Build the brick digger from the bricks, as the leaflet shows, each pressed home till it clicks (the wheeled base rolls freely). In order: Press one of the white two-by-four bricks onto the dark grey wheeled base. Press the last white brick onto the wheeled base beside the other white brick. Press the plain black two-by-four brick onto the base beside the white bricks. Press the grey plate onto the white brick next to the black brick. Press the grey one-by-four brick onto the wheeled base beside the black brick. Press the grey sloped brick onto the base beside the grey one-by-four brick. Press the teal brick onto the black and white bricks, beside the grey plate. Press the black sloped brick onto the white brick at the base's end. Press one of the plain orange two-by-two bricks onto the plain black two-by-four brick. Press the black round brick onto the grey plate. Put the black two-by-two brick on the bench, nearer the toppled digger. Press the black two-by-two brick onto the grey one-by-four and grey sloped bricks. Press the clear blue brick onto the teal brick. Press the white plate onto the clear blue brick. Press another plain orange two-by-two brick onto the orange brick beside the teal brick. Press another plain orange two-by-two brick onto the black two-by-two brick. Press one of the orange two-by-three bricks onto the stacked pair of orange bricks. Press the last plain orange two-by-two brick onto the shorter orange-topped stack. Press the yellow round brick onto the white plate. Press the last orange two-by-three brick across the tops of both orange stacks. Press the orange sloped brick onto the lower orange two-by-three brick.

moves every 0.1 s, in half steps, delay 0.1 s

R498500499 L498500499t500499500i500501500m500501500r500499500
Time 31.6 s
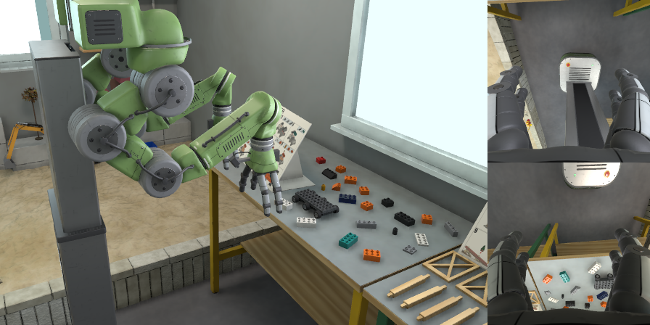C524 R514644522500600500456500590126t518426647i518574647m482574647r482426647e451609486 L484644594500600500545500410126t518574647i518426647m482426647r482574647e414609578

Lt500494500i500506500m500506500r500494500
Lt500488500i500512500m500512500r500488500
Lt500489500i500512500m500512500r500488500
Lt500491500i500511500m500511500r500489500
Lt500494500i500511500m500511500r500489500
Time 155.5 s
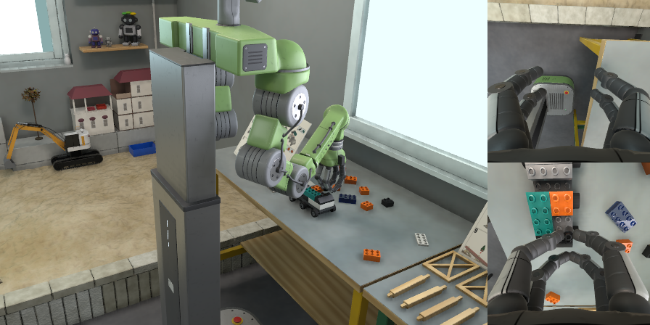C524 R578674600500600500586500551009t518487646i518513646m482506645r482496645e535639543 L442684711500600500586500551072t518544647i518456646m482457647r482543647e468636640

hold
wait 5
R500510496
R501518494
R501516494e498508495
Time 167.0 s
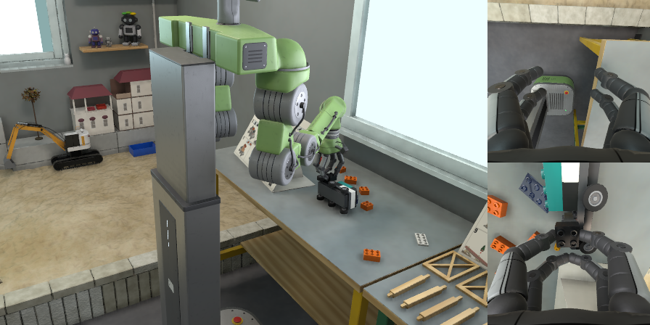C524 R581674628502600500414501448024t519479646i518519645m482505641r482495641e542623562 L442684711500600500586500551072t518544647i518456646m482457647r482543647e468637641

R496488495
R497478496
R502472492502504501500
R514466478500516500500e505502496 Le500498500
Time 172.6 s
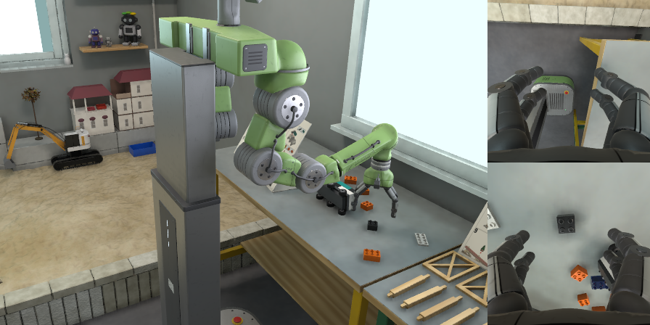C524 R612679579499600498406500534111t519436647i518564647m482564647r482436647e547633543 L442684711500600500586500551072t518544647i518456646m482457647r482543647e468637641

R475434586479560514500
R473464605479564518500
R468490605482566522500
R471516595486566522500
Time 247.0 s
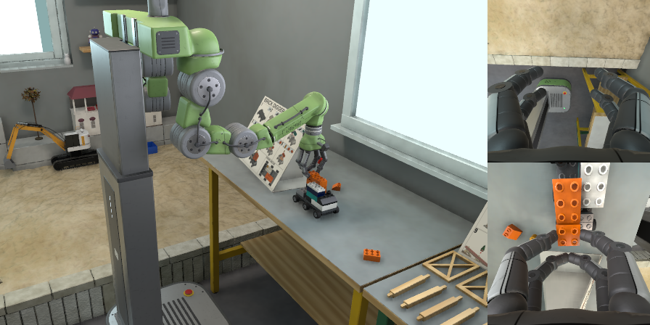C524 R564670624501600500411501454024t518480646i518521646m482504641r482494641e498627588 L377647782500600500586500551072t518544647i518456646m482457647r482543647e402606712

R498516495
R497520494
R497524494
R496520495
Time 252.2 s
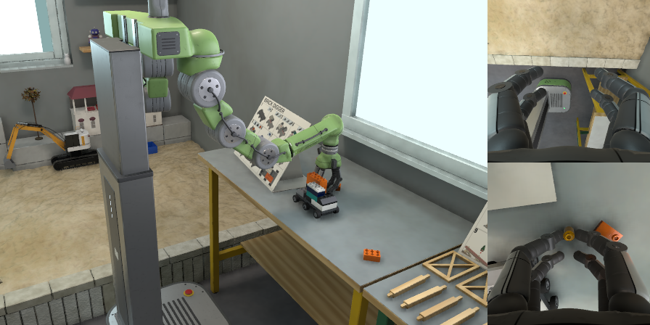C524 R583693638500600500596500528013t518486647i518515647m482514647r482485647e517642600 L377647782500600500586500551072t518544647i518456646m482457647r482543647e402607712

Ri500500499m500495500r500505500
Rt500499499m500495500r500505500
Rm500495500r500505500
R500496496500498500500m500496500r500505500
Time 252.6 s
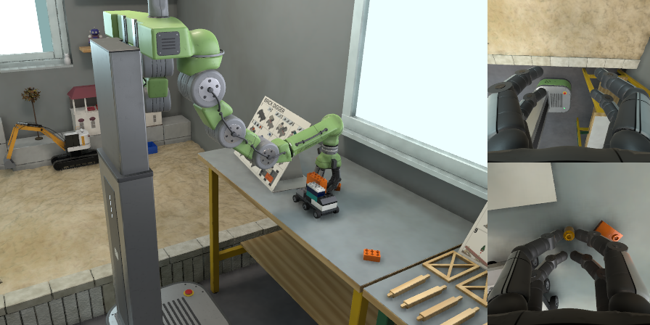C524 R583693638500600500596500528014t519486647i518516647m482508647r482491647e517642600 L377647782500600500586500551072t518544647i518456646m482457647r482543647e402607712

R510486489500490500500t500509497i500489496m500490495r500509495
R524472479500478500500t500516493i500479490m500480488r500519488
R537452459500462500500t500521490i500471485m500473482r500526483
R540440435500448500500
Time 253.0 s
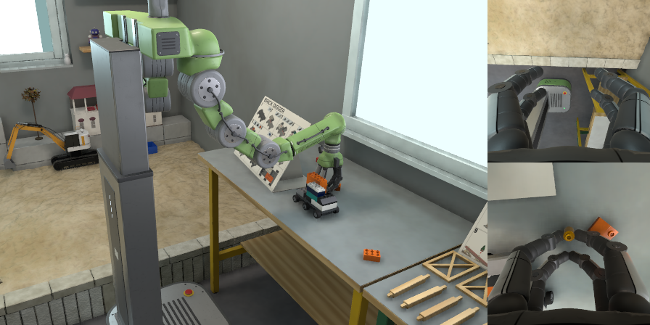C524 R585691636500600500593500536010t518488646i518514646m482505646r482494646e519641600 L377647782500600500586500551072t518544647i518456646m482457647r482543647e402607712

R530430416500440500500m500475485
R515424406500438500500
R496424403500438500500i500473486
R480426404498438499500
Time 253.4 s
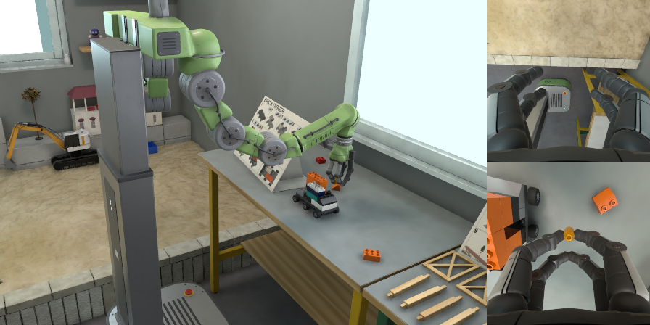C524 R592677621500600501572499569009t518488646i518514646m482504645r482494645e522636593 L377647782500600500586500551072t518544647i518456646m482457647r482543647e402607712

R461432405497436501500
R443442410497434501500
R427470428498432504500
R420500450498438504500
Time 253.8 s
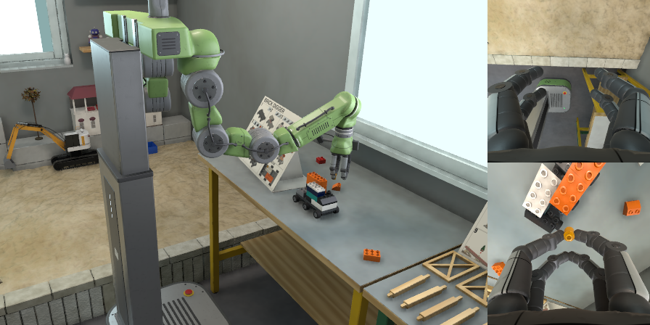C524 R585663602502600501534499594009t518488646i518514646m482504645r482494645e514629584 L377647781500600500586500551072t518544647i518456646m482457647r482543647e402607712

R440524473498460504500
R467532490498482504500
R488526498
Re483472498
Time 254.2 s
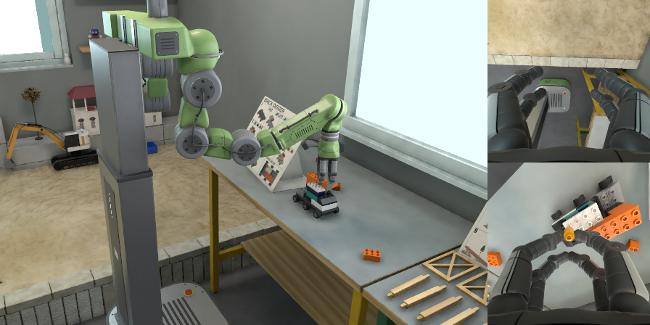C524 R572665595501600500504499600009t518488646i518514646m482504645r482494645e502630580 L377647781500600500586500551072t518544647i518456646m482457647r482543647e402607712

Re485468499
hold
hold
hold
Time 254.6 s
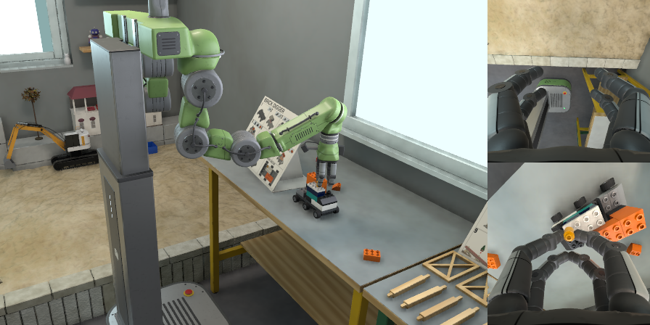C524 R572667595500600500503500600009t518488646i518514646m482504645r482494645e502631580 L377647782500600500586500551072t518544647i518456646m482457647r482543647e402607712

R499504497
R499506497498500499500
R499506497
R499506497e499498502
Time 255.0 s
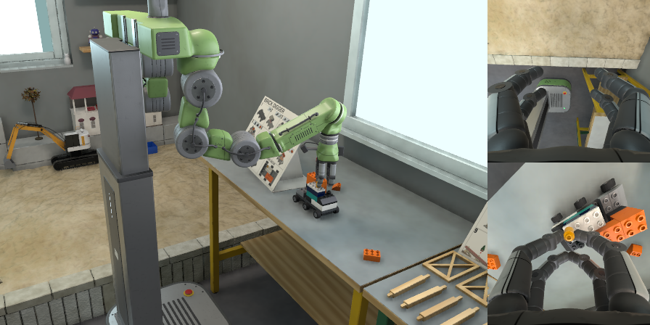C524 R572667595500600499504501600009t518488646i518514646m482504645r482494645e502631580 L377647782500600500586500551072t518544647i518456646m482457647r482543647e402607712

R499506497e496494498 Le500500500
R500506496
R499506497
R499504497
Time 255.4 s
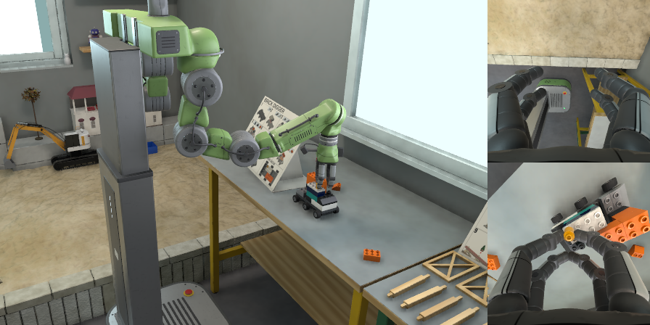C524 R572669595500600499504501600009t518488646i518514646m482504645r482494645e501631580 L377647782500600500586500551072t518544647i518456646m482457647r482543647e402607712

R499506497
hold
hold
hold
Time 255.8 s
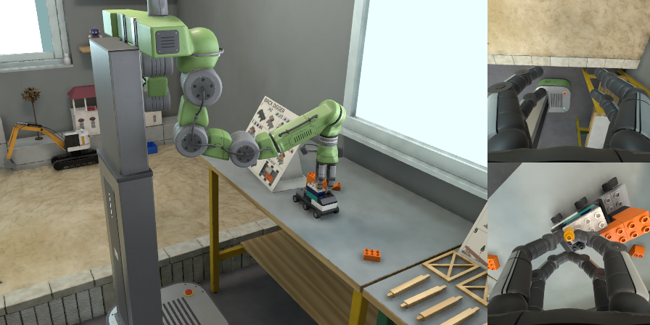C524 R572669595500600499503501600009t518488646i518514645m482504645r482494645e501631580 L377647782500600500586500551072t518544647i518456646m482457647r482543647e402607712

R499504497
R499502497
R499498497
R499494497
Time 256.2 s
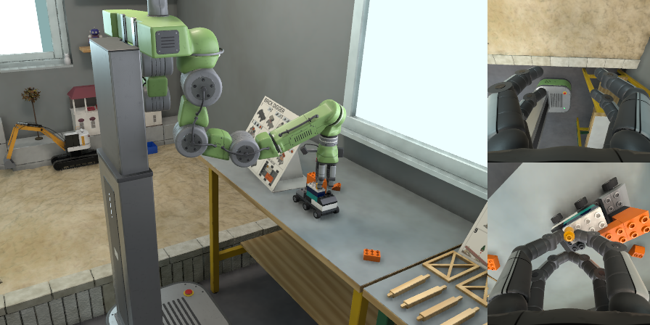C524 R572669595500600499504501600009t518488646i518514645m482504645r482494645e501631580 L377647782500600500586500551072t518544647i518456646m482457647r482543647e402607712

R499492497
hold
hold
R499498497
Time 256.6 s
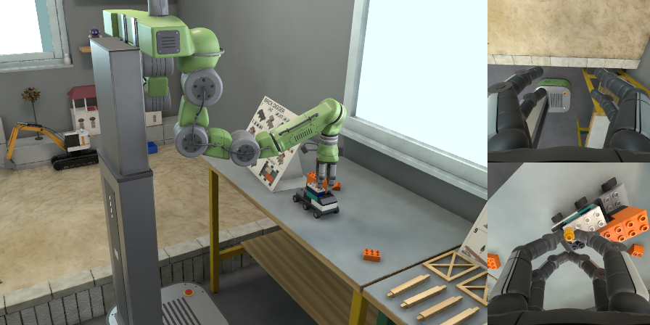C524 R572668595500600499503501600009t518488646i518514646m482504645r482494645e501630580 L377647782500600500586500551072t518544647i518456646m482457647r482543647e402607712

hold
hold
R501502498
R501504498
R502504496
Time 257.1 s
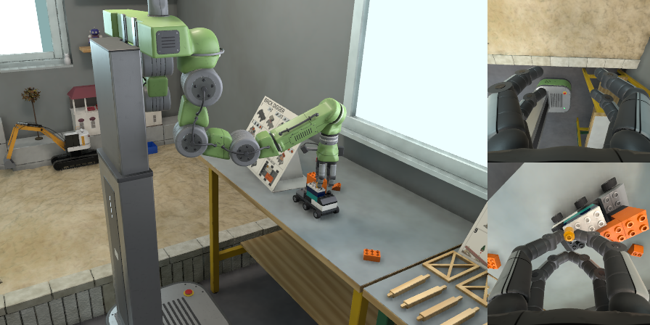C524 R572668595500600499504501600009t518488646i518514646m482504645r482494645e501630580 L377647782500600500586500551072t518544647i518456646m482457647r482543647e402607712

R500504496e498492499 Le500502500
R499504497
R499504497
R499506497
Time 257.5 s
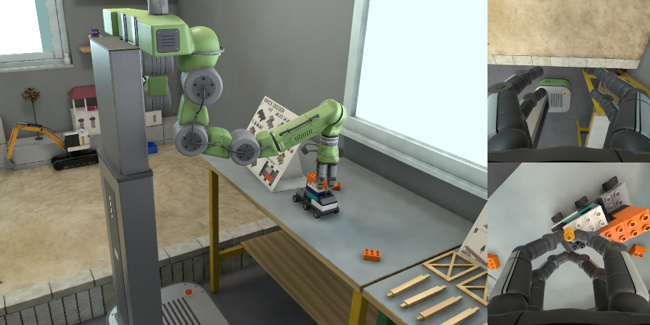C524 R572669595500600499503501600009t518488646i518514646m482504645r482494645e501630580 L377647782500600500586500551072t518544647i518456646m482457647r482543647e402607712

R499508497
hold
hold
R499504497
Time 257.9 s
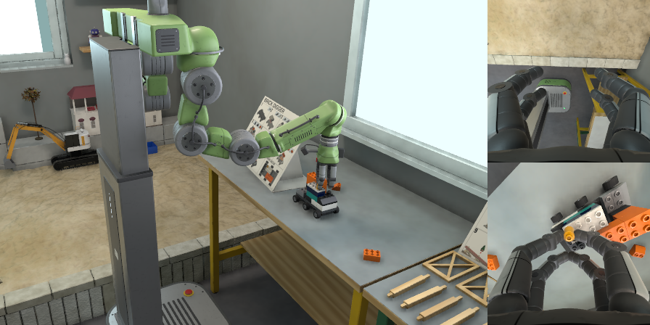C524 R572669595500600499504501600009t518488646i518514645m482504645r482494645e501630580 L377647782500600500586500551072t518544647i518456646m482457647r482543647e402607712

hold
hold
R497508496
R497512496
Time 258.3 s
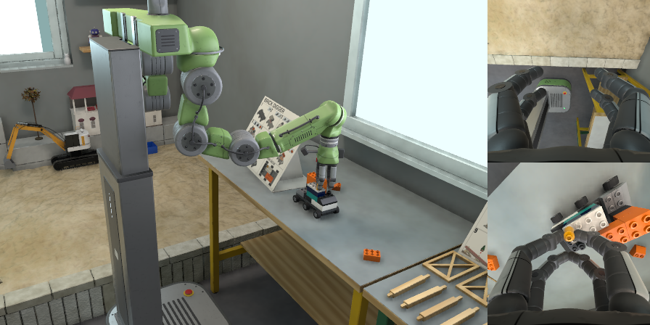C524 R573670595500600499504501600009t518488646i518514645m482504645r482494645e501630580 L377647782500600500586500551072t518544647i518456646m482457647r482543647e402607712

hold
R497510496
hold
hold
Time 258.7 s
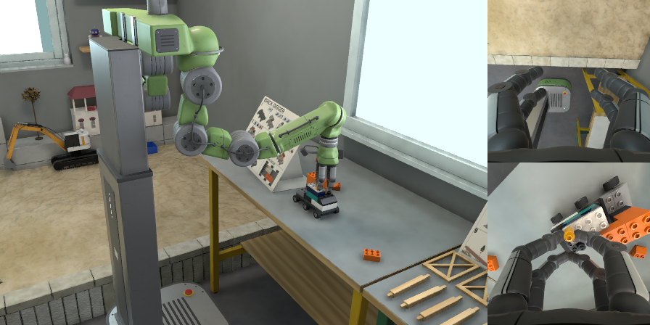C524 R572670595500600499504501600009t518489646i518514645m482504645r482494645e501631580 L377647782500600500586500551072t518544647i518456646m482457647r482543647e402607712

hold
hold
hold
R499504497t500510496i500486495m500487494r500514494
R499500497t500501500i500499500m500499500r500501500
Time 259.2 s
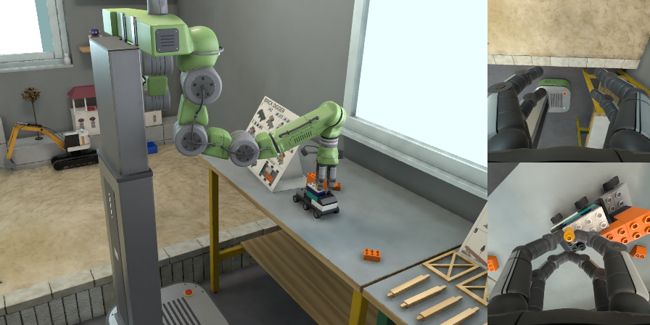C524 R572670595500600499504501600009t518489646i518514645m482504645r482494645e501631580 L377647782500600500586500551072t518544647i518456646m482457647r482543647e402607712

R499500497t500499500i500501500m500501500r500499500
R498500499t500499500i500501500m500501500r500499500
Rt500498499i500501499m500501499r500498499
R498494499t500498499i500502499m500502499r500498499
